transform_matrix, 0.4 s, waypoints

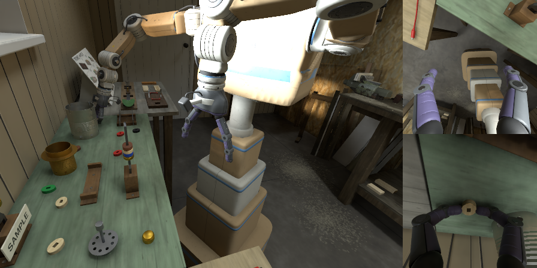R 395 -566 -2, 33 -9 -94, 27 96 0, 22, tips 0 -22 128, 0 17 129. L 392 117 189, 0 0 -100, 0 -100 0, 126, tips 0 75 146, 0 -74 147. Base. Camera 735 382 454, -68 -56 -48, -66 74 8
right matrix: -0.906 0.270 0.328 0.395 0.254 0.963 -0.089 -0.566 -0.340 0.003 -0.941 -0.002; gripper: 0.022; thumb: 0.000 -0.022 0.128; index: 0.000 0.017 0.129
left matrix: 1.000 0.000 -0.003 0.392 0.000 -1.000 0.002 0.117 -0.003 -0.002 -1.000 0.189; gripper: 0.126; thumb: 0.000 0.075 0.146; index: 0.000 -0.074 0.147
base: 0.000 0.000 0.000

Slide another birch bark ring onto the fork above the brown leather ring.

right matrix: -0.908 0.261 0.327 0.395 0.246 0.965 -0.087 -0.565 -0.339 0.001 -0.941 0.001; gripper: 0.006; thumb: 0.000 -0.016 0.127; index: 0.000 0.009 0.127
left matrix: 1.000 0.000 -0.001 0.392 0.000 -1.000 0.001 0.117 -0.001 -0.001 -1.000 0.189
